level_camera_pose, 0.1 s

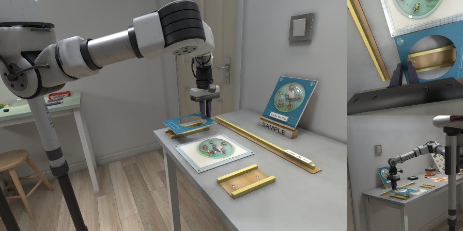R 112 296 786, 1 100 0, -92 1 -40, 15. Base. Camera 357, -3 34 94, 100 8 0
R528574447501600500408501460015 B500500500

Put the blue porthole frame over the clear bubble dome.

R533572434504600501408504460012
